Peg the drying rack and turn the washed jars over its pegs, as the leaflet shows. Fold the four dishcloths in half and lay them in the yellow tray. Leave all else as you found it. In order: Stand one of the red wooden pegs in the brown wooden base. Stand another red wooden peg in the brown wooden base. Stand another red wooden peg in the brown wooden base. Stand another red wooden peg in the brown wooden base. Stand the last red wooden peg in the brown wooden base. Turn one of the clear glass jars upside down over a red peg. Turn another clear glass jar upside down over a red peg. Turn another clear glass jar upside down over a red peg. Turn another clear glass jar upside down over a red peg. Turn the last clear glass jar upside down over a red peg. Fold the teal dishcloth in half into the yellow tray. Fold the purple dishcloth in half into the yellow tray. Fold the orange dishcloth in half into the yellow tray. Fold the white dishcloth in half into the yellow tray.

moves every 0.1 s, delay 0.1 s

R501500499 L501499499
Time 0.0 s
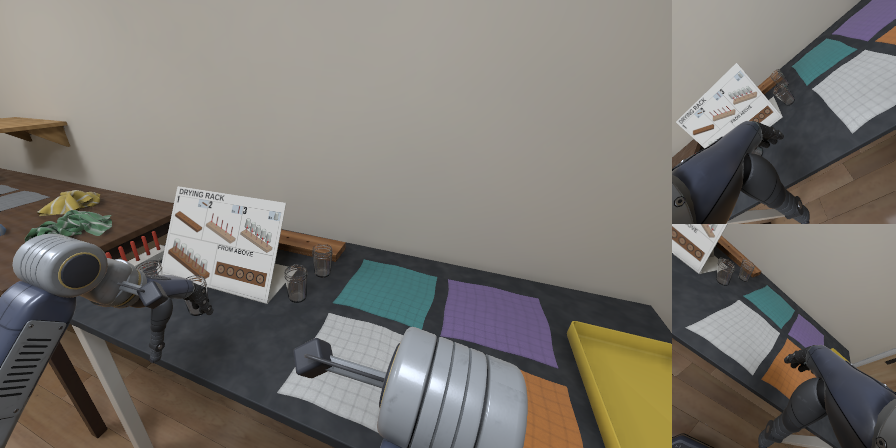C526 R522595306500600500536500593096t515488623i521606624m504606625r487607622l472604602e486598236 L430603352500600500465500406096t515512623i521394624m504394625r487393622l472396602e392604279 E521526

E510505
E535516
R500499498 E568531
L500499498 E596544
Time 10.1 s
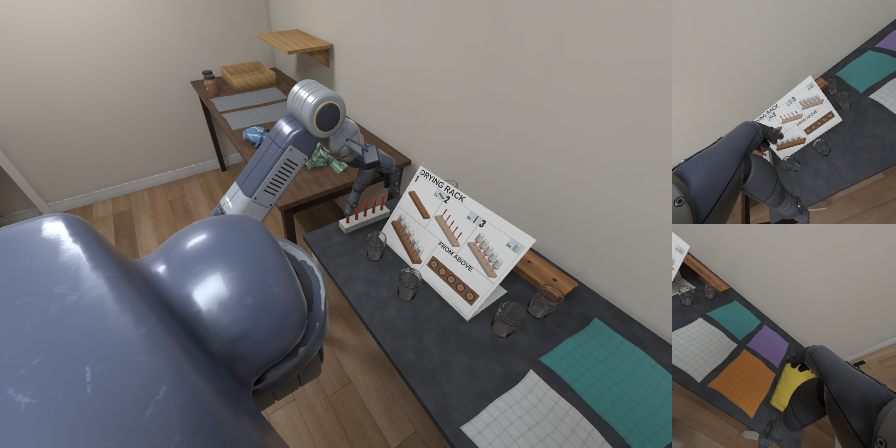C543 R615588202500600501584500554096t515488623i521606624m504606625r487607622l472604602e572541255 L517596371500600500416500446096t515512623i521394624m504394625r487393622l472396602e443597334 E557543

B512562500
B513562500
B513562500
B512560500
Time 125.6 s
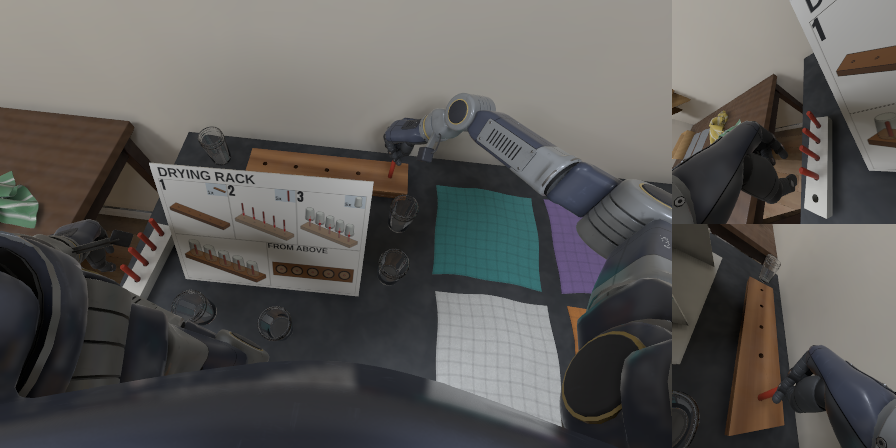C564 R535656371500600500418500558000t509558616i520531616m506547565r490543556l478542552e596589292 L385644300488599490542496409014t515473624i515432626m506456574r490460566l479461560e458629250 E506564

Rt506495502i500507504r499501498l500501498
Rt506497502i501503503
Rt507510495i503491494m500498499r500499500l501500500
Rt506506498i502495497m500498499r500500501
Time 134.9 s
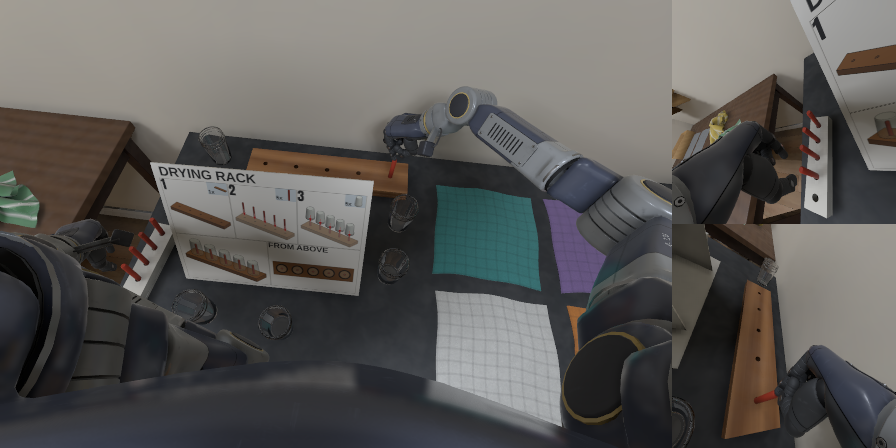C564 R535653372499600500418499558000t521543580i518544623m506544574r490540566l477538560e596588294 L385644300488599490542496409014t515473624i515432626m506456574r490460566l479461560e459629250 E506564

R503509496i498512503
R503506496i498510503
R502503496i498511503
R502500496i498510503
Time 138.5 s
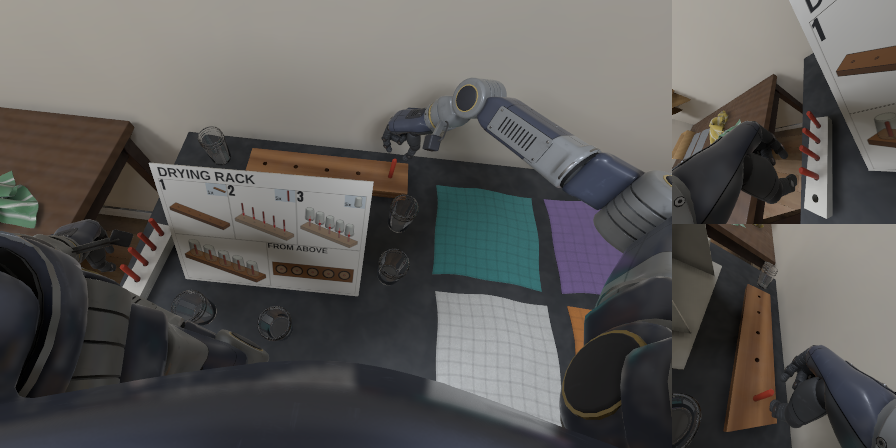C564 R536648370500600499418501558016t515525625i516569625m506543574r490540566l479539560e599584292 L385644300488599490542496409014t515473624i515432626m506456574r490460566l479461560e458629250 E506564

Rt501513496i501486496m500500498r500500498l500500498
Rt500504499i500496499m499500500r500500499l500499500
Rt500511497i501490497m500500498r500500498l500500499
Rt499494502i499507502m500500501r500500501l500500501
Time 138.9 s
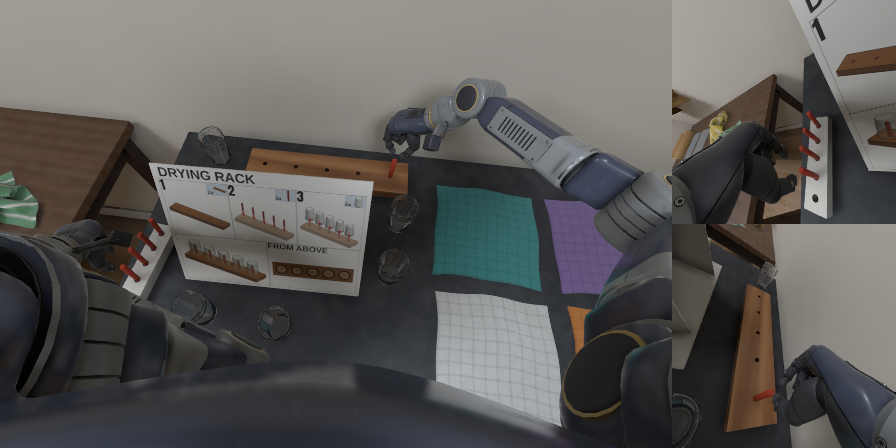C564 R536648370500600499418501558004t516533623i516560624m506543573r490540565l479539559e599584292 L385644300488599490542496409014t515473624i515432626m506456574r490460566l479461560e458629250 E506564

hold
hold
R499502499
R499506499501500500500
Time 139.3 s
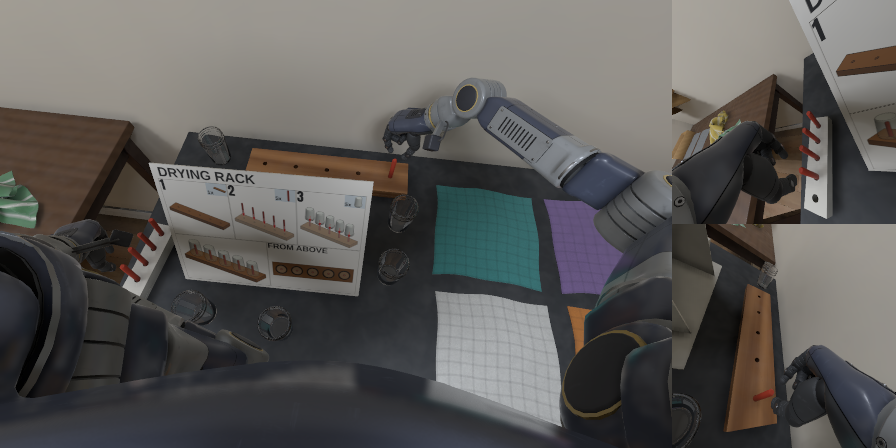C564 R536648370500600499418501558012t515528624i515566625m506544574r490540566l478539559e599584292 L385644300488599490542496409014t515473624i515432626m506456574r490460566l479461560e458629250 E506564

R499510499
R500512498
R499512499
R499512499
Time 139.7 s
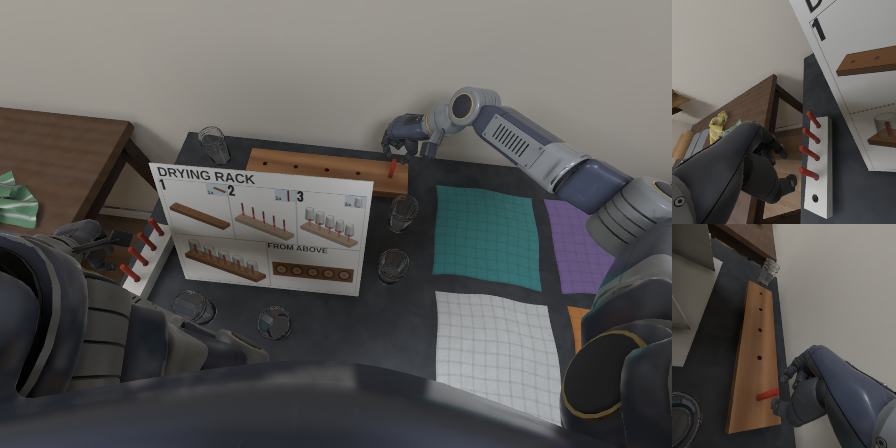C564 R536653370500600500418500558012t515527624i515566625m506544574r490540566l478539560e597587292 L385644300488599490542496409014t515473624i515432626m506456574r490460566l479461560e458629250 E506564

R499510499
R499507499501500500500
hold
R500501499
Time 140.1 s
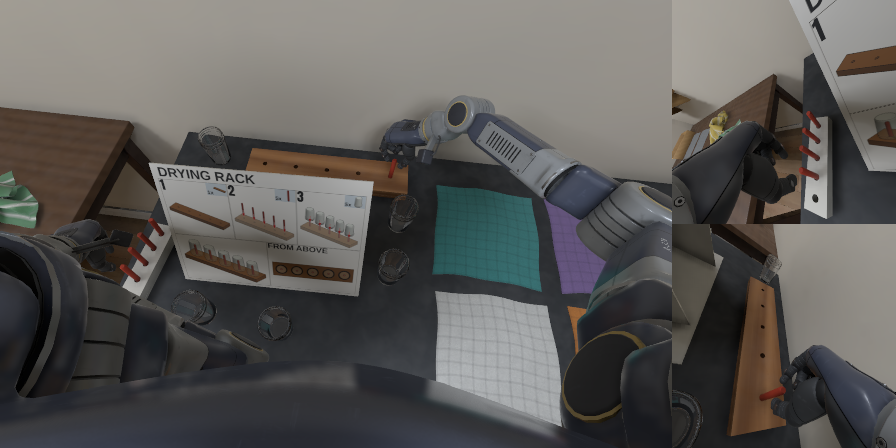C564 R535657370500600500418500558012t515527624i515566625m506544574r490540566l478539560e596589292 L385644300488599490542496409014t515473624i515432626m506456574r490460566l479461560e458629250 E506564

hold
hold
Rt500505500i500497500
Rt500506500i500496500
Ri500496500
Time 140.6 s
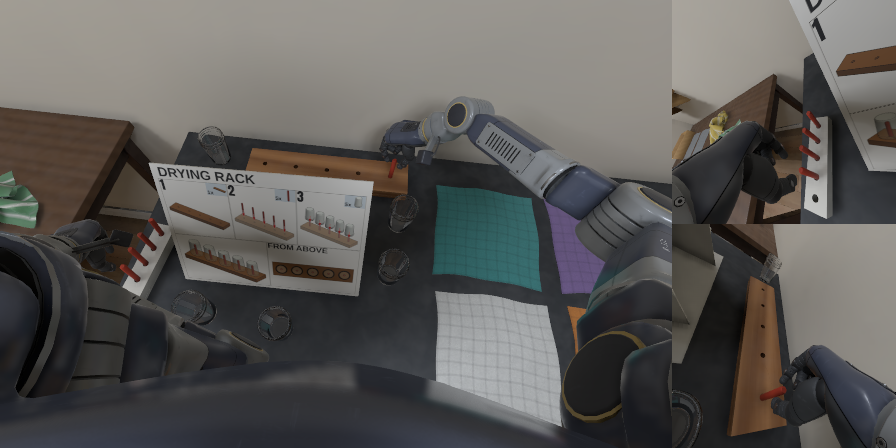C564 R535657370500600501418500558009t515530624i515564625m506543574r490540566l478539560e596590292 L385644300488599490542496409014t515473624i515432626m506456574r490460566l479461560e458629250 E506564

Rt500504500i500496500
Rt500504500i500496500
Rt500504500i500495500
Rt500504500i501495500
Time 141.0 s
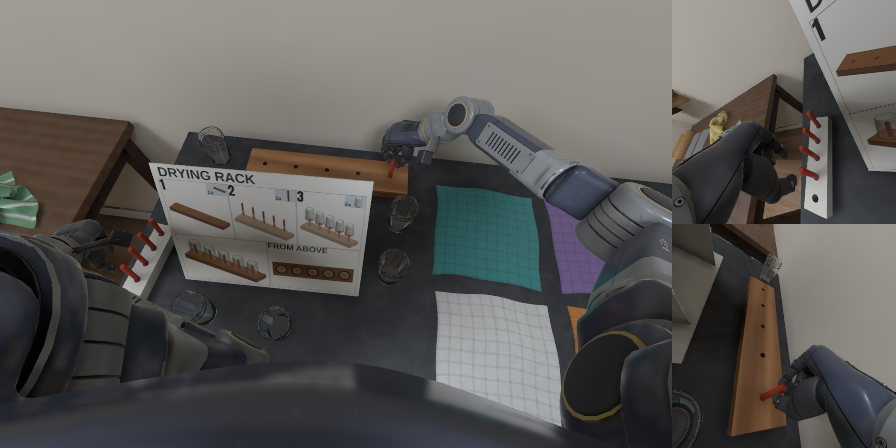C564 R535657370500600501418500558002t515534624i516560625m506543574r490540566l478539560e596590292 L385644300488599490542496409014t515473624i515432626m506456574r490460566l479461560e458629250 E506564

Rt500503499i500496499r500500499
Rt501504498i501497498m500500497r500500497l501500498
Rt501507498i501494498
Rm500500497r500500497l501500497
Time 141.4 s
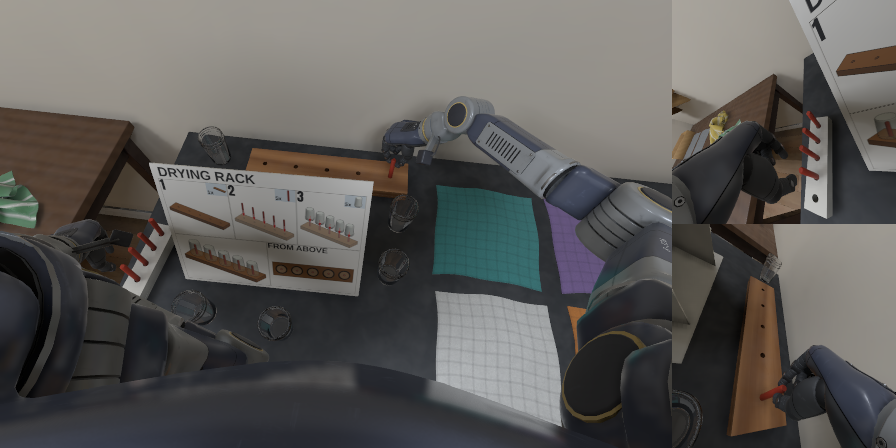C564 R535657370500600501418500558001t515535625i516559626m506544573r490540565l479539559e596590292 L385644300488599490542496409014t515473624i515432626m506456574r490460566l479461560e458629250 E506564

Rm500500497
hold
Rm500500498r500501498l500501499
R500499499
R500498499
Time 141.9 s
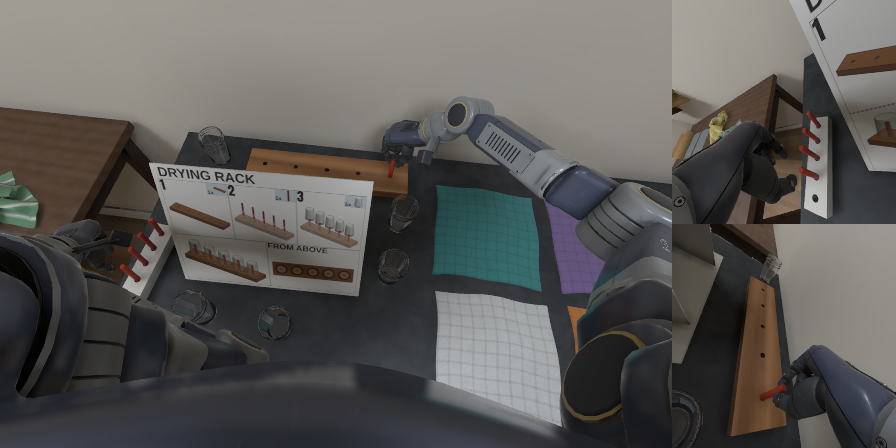C564 R535657370500600501418500558000t515536625i516559626m506544569r490541561l479540556e596590292 L385644300488599490542496409014t515473624i515432626m506456574r490460566l479461560e458629250 E506564

R500497499
hold
R500498499
R500498499
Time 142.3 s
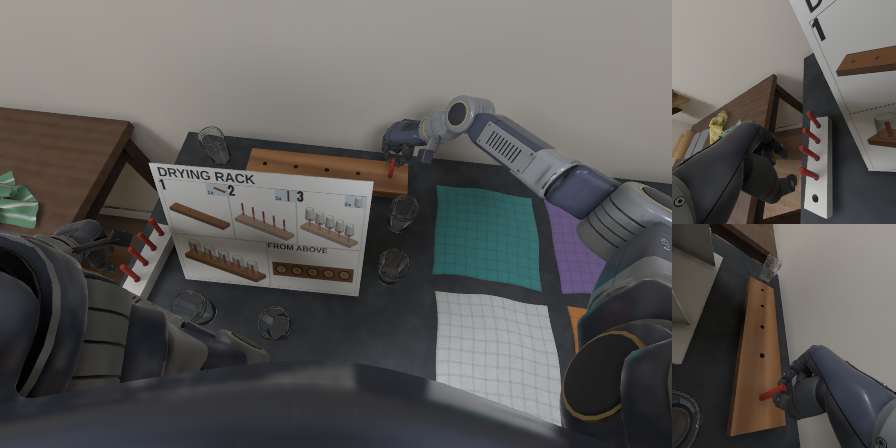C564 R535657370500600501418500558000t515536625i516559626m506544569r490541561l479540555e596589292 L385644300488599490542496409014t515473624i515432626m506456574r490460566l479461560e458629250 E506564

R500498499
hold
hold
R500500498
R500502498
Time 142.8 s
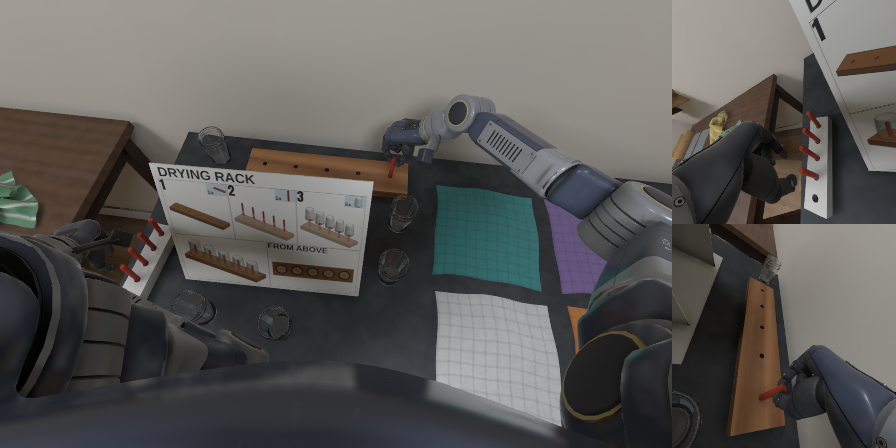C564 R535656370500600501418500558000t515536625i516559626m506544569r490541561l479540555e596589292 L385644300488599490542496409014t515473624i515432626m506456574r490460566l479461560e458629250 E506564

R500503499
hold
R499500499
R500500499
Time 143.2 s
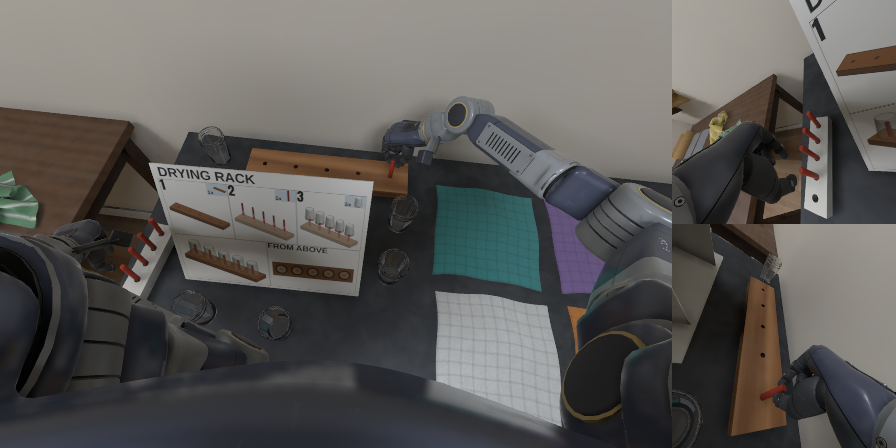C564 R535657370500600500418500558000t515536625i516559626m506544569r490541561l479540555e596590291 L385644300488599490542496409014t515473624i515432626m506456574r490460566l479461560e458629250 E506564

R500500499e500497502
hold
hold
Rt500505499i500495499
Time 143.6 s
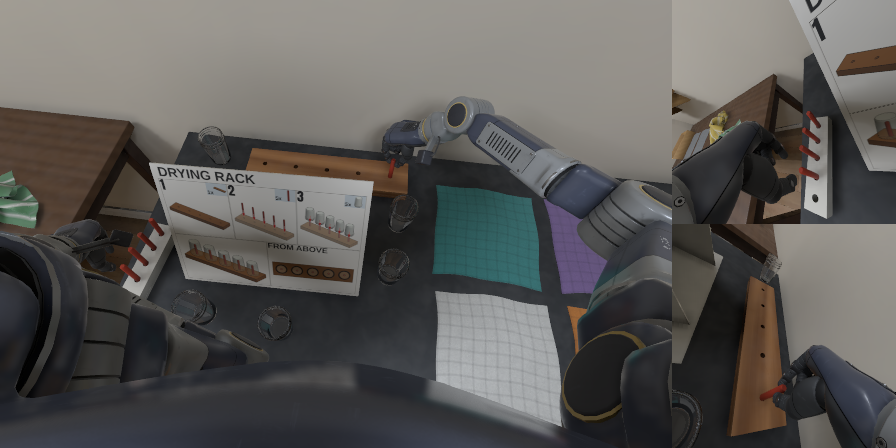C564 R535657370500600501418500558000t515536625i516559626m506544569r490541561l479540555e596589292 L385644300488599490542496409014t515473624i515432626m506456574r490460566l479461560e458629250 E506564

Rt500502500i500498500
Rt500499500i500501500
Rt500498500i500502500
Rt500497499i500503499
Rt500496500i499505500
Rt500492500i499507500m500500502r500500502l500500502
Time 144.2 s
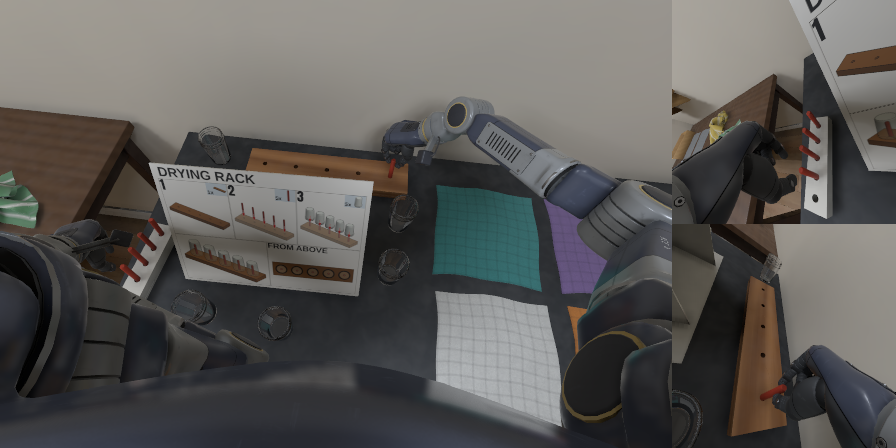C564 R535657370500600500418500558004t515534625i516560626m506544568r490541561l479540555e596589292 L385644300488599490542496409014t515473624i515432626m506456574r490460566l479461560e458629250 E506564

Rt500494500m500499503
Rm500499504r500500502
Rm500500502r500500502l500500502
Rm500500502r500500502
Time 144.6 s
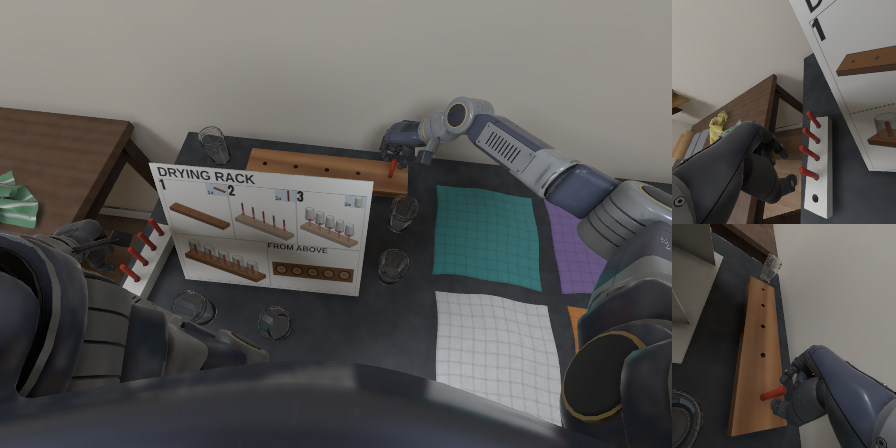C564 R535657370500600501418500558013t515527624i515567626m506543572r490541563l478540557e596589292 L385644300488599490542496409014t515473624i515432626m506456574r490460566l479461560e458629250 E506564

Rm500501502r500500502
Rl500499501
Rr500499501
hold
Rl501500500
hold
R500498499
R500491499
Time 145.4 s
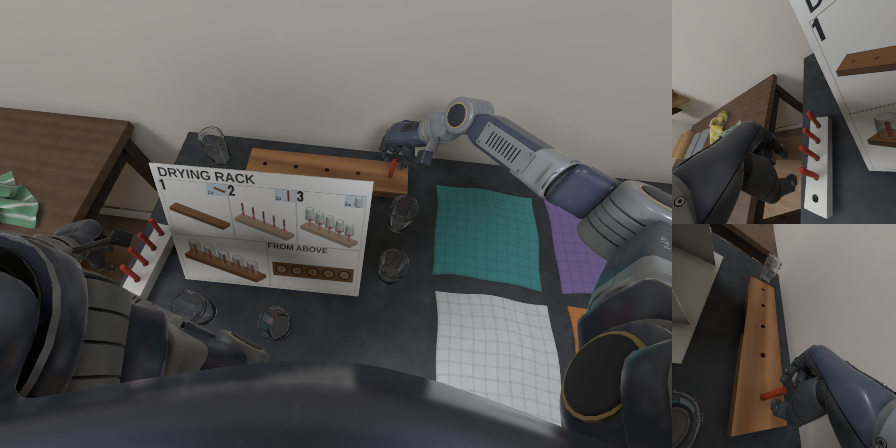C564 R535657370500600501418500558014t515526624i515568626m506544574r490540566l479539559e596589292 L385644300488599490542496409014t515473624i515432626m506456574r490460566l479461560e458629250 E506564

R501482498
R503473497
R509468494
R522473487500501500500e521487487
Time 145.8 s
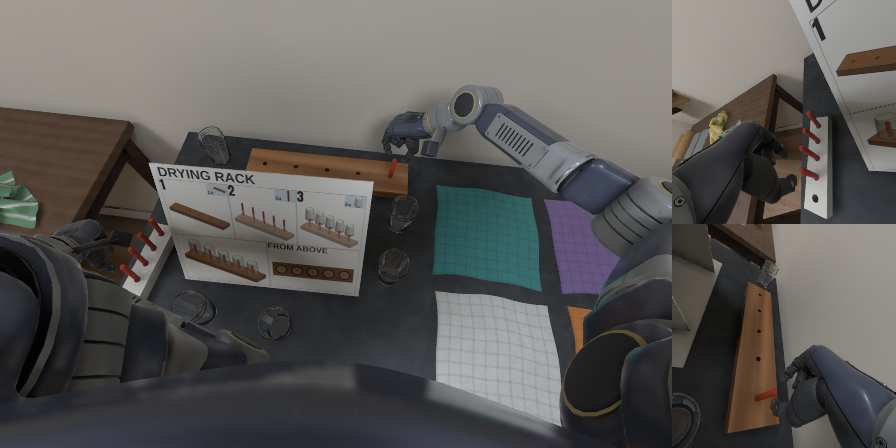C564 R536648369500600501418500558014t515526624i515568626m506544574r490540566l479539559e599586291 L385644300488599490542496409014t515473624i515432626m506456574r490460566l479461560e458629250 E506564

R534483479500502500500e526491477
R540490475499502500500e526497469
R541493475499502500500e523500467
R541494475500502500500e521500465
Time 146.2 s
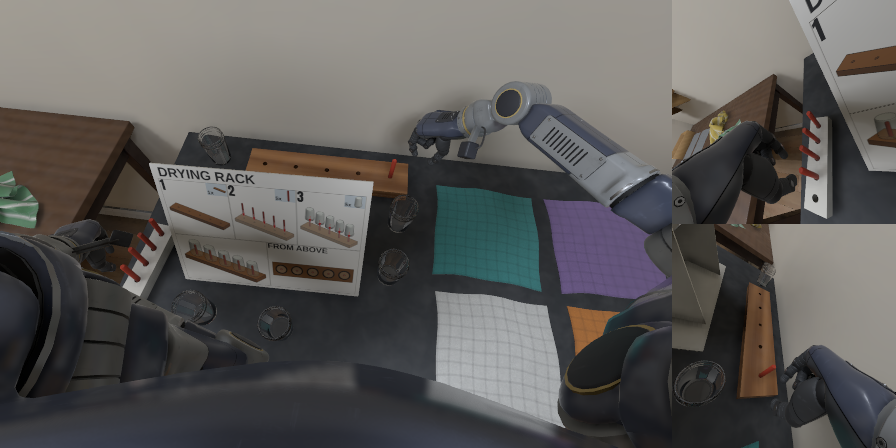C564 R551641361500600501420500560014t515526624i515568626m506544574r490540566l479539559e609582282 L385644300488599490542496409014t515473624i515432626m506456574r490460566l479461560e458629250 E506564

R540494475500502500500e518500466
R540494475499502500500e515499466
R540494476499502500500e512499468
R538495478e510498470
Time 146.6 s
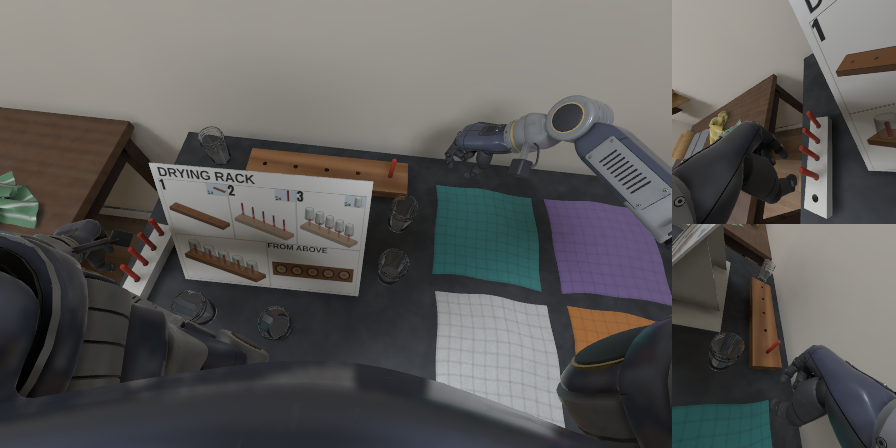C564 R567639351500600501422500562014t515526624i515568626m506544574r490540566l479539559e618582266 L385644300488599490542496409014t515473624i515432626m506456574r490460566l479461560e458629250 E506564

R533496480500501500500
R525496484
R517497489499501500500
R508498494
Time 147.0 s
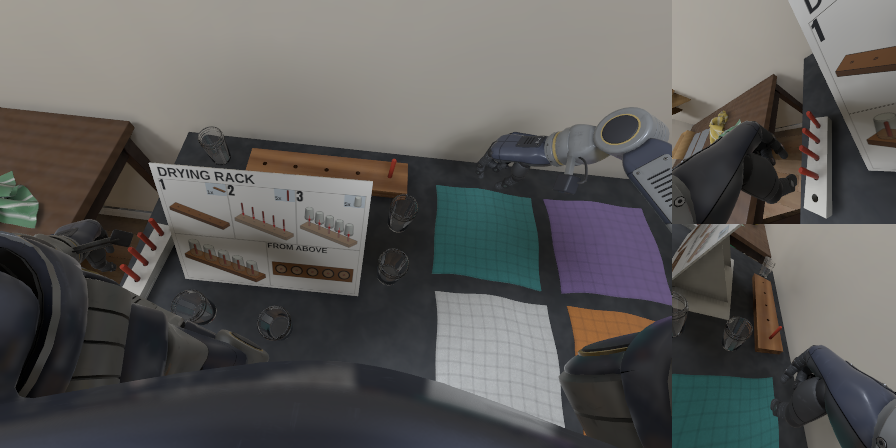C564 R583637343500600501423499564014t515526624i515568626m506544574r490540566l479539559e621582254 L385644300488599490542496409014t515473624i515432626m506456574r490460566l479461560e458629250 E506564

R502499498
hold
hold
hold
R499497499
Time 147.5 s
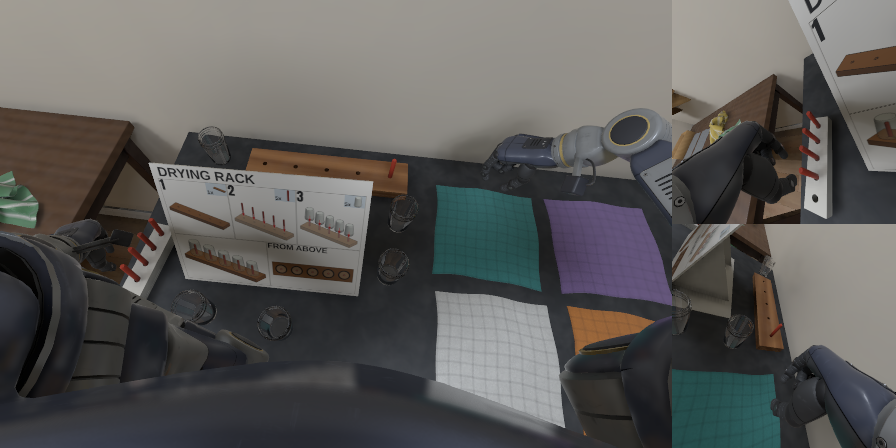C564 R584637342500600500423500564014t515526624i515568626m506544574r490540566l479539559e621582252 L385644300488599490542496409014t515473624i515432626m506456574r490460566l479461560e458629250 E506564

R499493499e501492500 L500501499e505493500
R500489499e500487500 Le509487501
R500486499e500486500 Le511483502
R499484499e500485500 Le511482502
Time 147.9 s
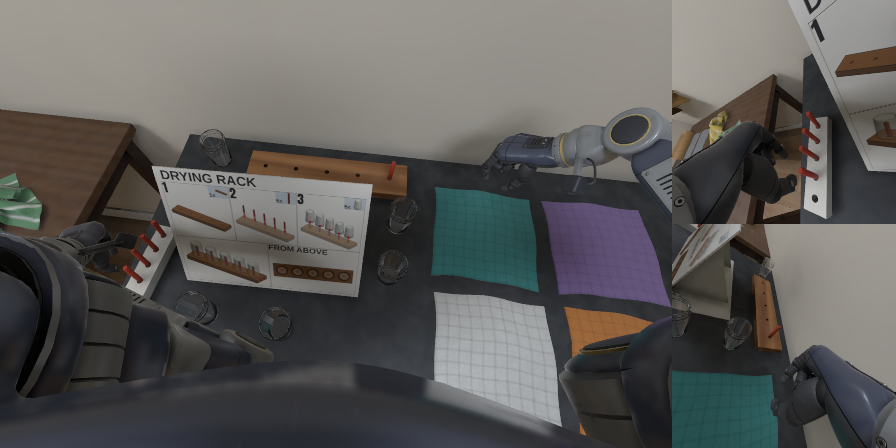C564 R584637342500600500423500564014t515526624i515568626m506544574r490540566l479539559e622582252 L385647300488599490542496409014t515473624i515432626m506456574r490460566l479461560e460630250 E506564

R499482499e500482500 Le511480502
R499481499e500481500 Le511479502
R499481499e500482500 Le510478502
R499482499e500483500 L499500499e508480502
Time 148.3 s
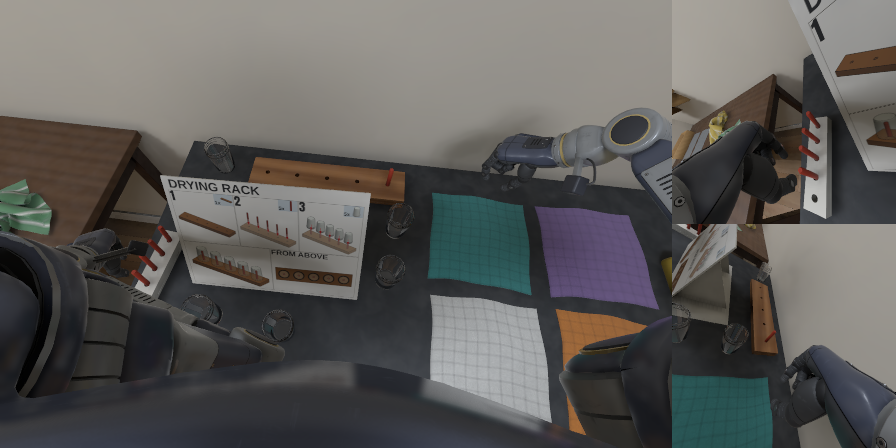C564 R584637342500600500423500564014t515526624i515568626m506544574r490540566l479539559e622583252 L385655300488599490542495409014t515473624i515432626m506456574r490460566l479461560e465629251 E506564

R500484499e500484500 Le506482501
R500486499e500487500 Le505486501
R499490499e500491500 L499499499e503490501
R499494499e500495500 Le502494500
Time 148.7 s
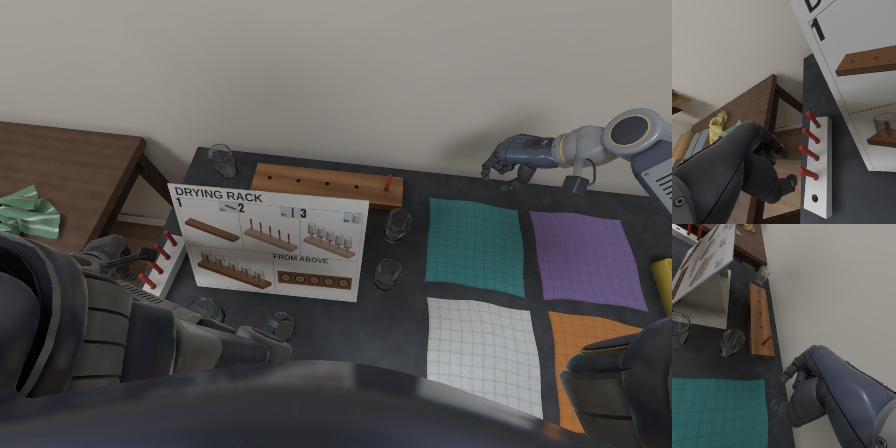C564 R584637342500600500423500564014t515526624i515568626m506544574r490540566l479539559e622582252 L385662300488599490542496409014t515473624i515432626m506456574r490460566l479461560e467628252 E506564

R499497499
hold
L500499499
hold
hold
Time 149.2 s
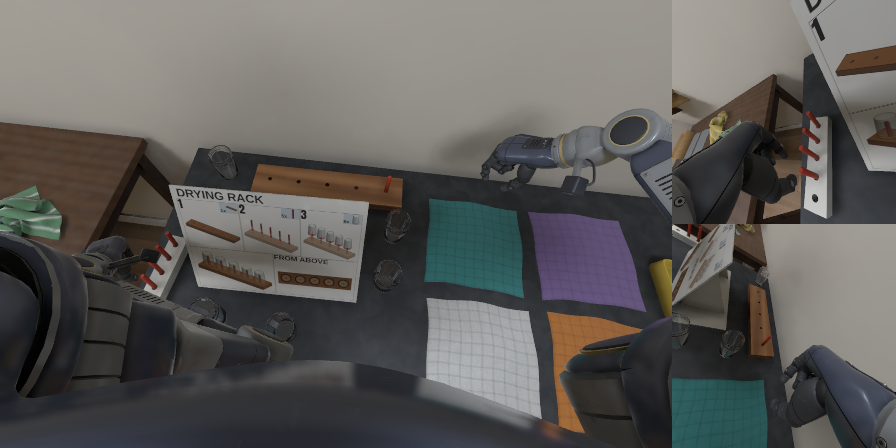C564 R584637342500600500423500564014t515526624i515568626m506544574r490540566l479539559e621582252 L385662300488599490542496409014t515473624i515432626m506456574r490460566l479461560e468627252 E506564

L499503499500500499500
L499507499
L498510500500500499500e496501495
L498513500499500498500e494502493
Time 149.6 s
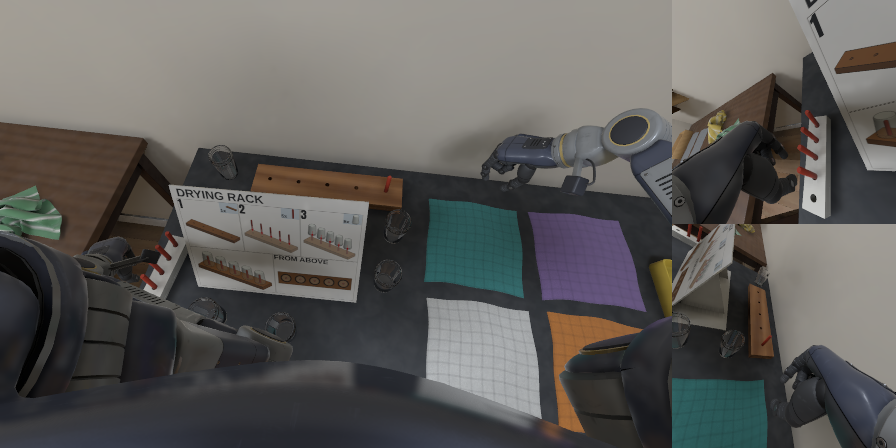C564 R584637342500600500423500564014t515526624i515568626m506544574r490540566l479539559e621582252 L385665300489599490542495410014t515473624i515432626m506456574r490460566l479461560e468627252 E506564

L497515499e494501494
L497517498500500499500e497500495
L498516498e498500496
L498514498e499500496
